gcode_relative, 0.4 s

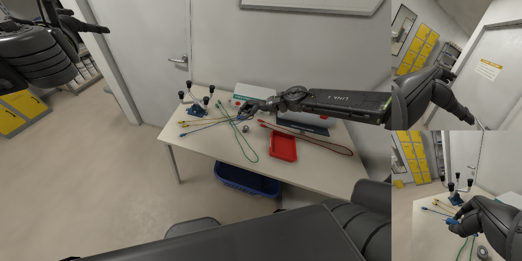R 497 -287 162, -15 62 -77, 97 23 0, 2, tips 14 29 104, 13 50 105, 6 38 53, -9 36 47, -18 35 43. L 579 175 493, 86 -48 -18, -51 -83 -23, 81, tips 13 10 103, 18 -89 104, 3 -89 105, -11 -90 102, -24 -88 86. Base. Head -10 51. Camera 128 -14 578, 62 -11 -78, -18 -98 0

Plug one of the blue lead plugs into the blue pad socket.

T1 G91 G1 X-0.7 Y0.9 Z0.3 A0.0 B0.0 C0.0 S0.0
T2 G91 G1 X-0.4 Y1.2 Z0.0
M100 (base) -14.3 -28.4 6.2
